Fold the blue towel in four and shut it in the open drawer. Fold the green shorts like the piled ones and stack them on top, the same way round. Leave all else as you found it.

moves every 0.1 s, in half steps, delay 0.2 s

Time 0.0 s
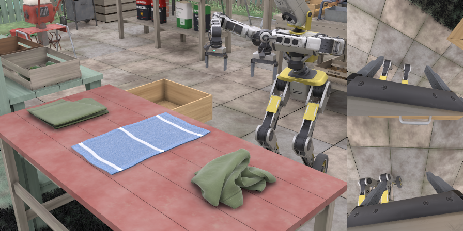C524 R562697856499600500418499557110e572640927 L615687777500600501418499557110e686643767

hold
R500496500 L500496500
R500484500e500484500 L500484500e500484500
R500468500e500466500 L500468500e500466500
R500454500e500456500 L500454500e500456500
R500446500e502452499 L500448500e498454501
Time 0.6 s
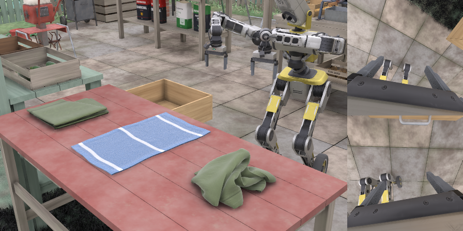C524 R562693856499600500418499557110e572637927 L615683777500600501418499557110e686639767

R500450500e502454499 L500450500e498454501
R500460500e500458500 L500458500e500458500
R500460500e500460500 L500460500e500458500
R500460500e500460500 L500460500e500460500
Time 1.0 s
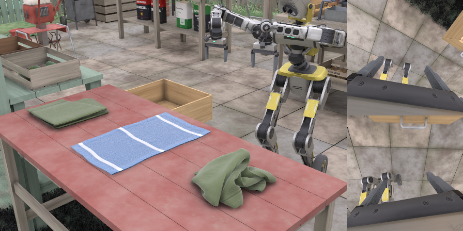C524 R562682856499600500418499557110e572626927 L615672777500600501418499557110e686629767

R500462500e500460500 L500462500e500462500
R500464500e500462500 L500466500e500464500
R500472500e497468500 L500474500e500468497
Re497482500 L500486500e500480497
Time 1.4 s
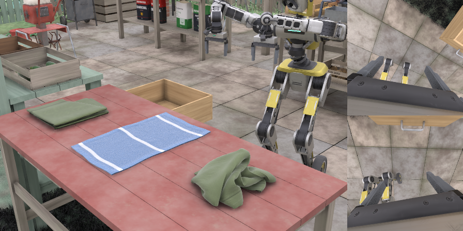C524 R562674856499600500418499557110e572618927 L615663777500600501418499557110e686620767

hold
hold
hold
hold
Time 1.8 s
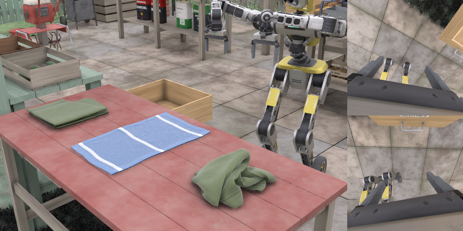C524 R562672856499600500418499557110e572616927 L615662777500600501418499557110e686618767

R504482489497500503500 L511484494497500503500
R510464477492502506500 L521470488492502506500
R513452469491502508500 L529458485491502508500
R514446466488502507500 L532454482488502507500
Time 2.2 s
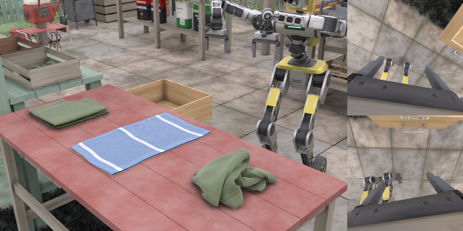C524 R562668853497600498418499557110e573613926 L617658776497600498418499557110e689616765

R515440462488502507500 L535450480488502507500
R517436458488502510500 L538444477488502510500
R518430455486502511500 L542440476486502511500
R518426452483502511500 L544436475485502510500
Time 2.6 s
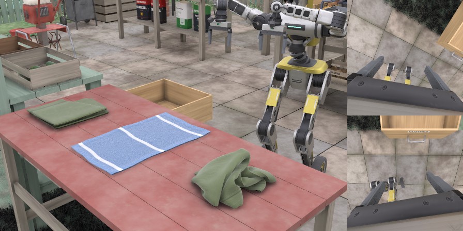C524 R566655845490599489419498558110e575603923 L625647771491599489419499558110e698611763

R519424451483502511500 L544434475485502510500e556468499
R520424448483502511500 L545432474484504513500e557468500
R520420448483502511500 L547430472484504513500e557474500
R520418448483502511500 L547430472483502511500
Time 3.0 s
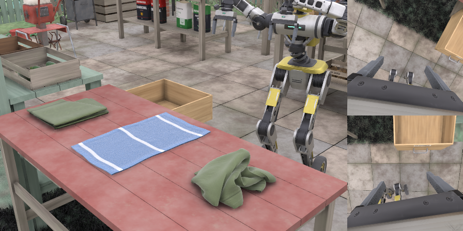C524 R570639834481596477420498560110e581592918 L635633765481596478420498560110e711604762

R520420448483504511500 L545432474483502511500
R521422450483504511500 L545432474483502511500
R519424451484502513500e516476469 L545432474483502511500e553480511
R519424454484502513500e504486466 L545434476486502511500e558472518
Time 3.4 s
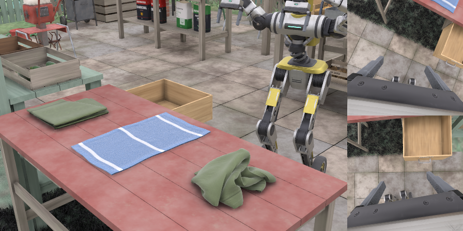C524 R574621823472590466422499562110e587582912 L645617759472590466421499562110e723601762

R518428455485502510500e497490464 L541438477488502510500e552478517
R517432458486502508500e495492463 L538440477486502508500
R514440460488502510500e497494461 L536446478486502508500
R512444464488502510500e504492466 L533450481488502510500
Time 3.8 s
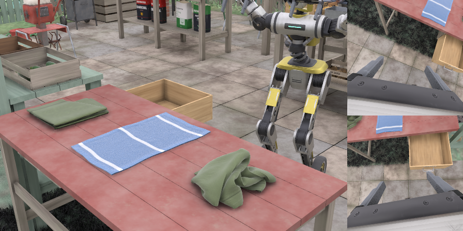C524 R578605813464583457423499564110e587580904 L655603754464583457423499563110e734596765

R512450470489502509500e506492472 L529456485491502508500
R510460474491500505500e503494475 L523464487492502506500
R505478483e500498484 L512480493
R502494496498500501500e499500496 L503494497
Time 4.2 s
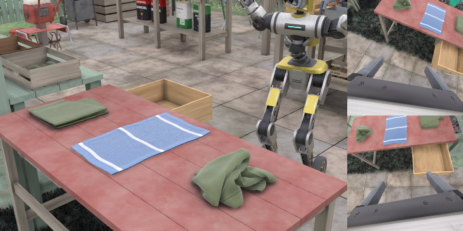C524 R581594806459577451424500564110e588578897 L661594750459577452424500565110e739596767

L500500500
hold
hold
B506500502
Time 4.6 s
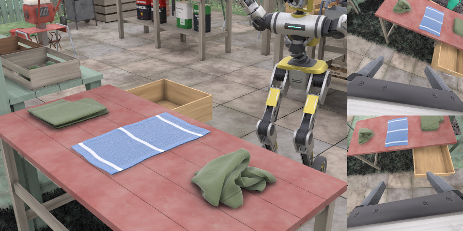C524 R581593805458577451424500565110e588578897 L662593750458577451424500565110e740596767

B517500507
B528500512
B539501515
B548501519
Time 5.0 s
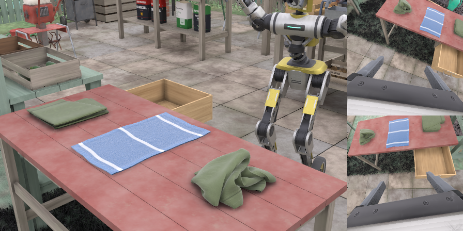C524 R579593798459576450422500563110e584578889 L660593744459577450422500563110e738596763

R499500496 B555501522
B560501524
B564501525
L502500499 B564502526
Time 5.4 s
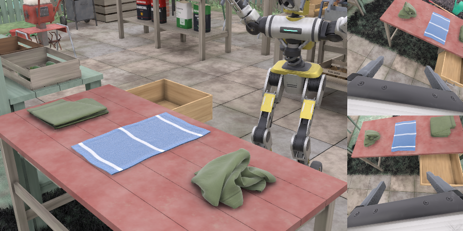C524 R571593771463577448418500558110e570578863 L656593723463577448419500558110e732596746

B563502526
B559501524
B554501522
B547501519
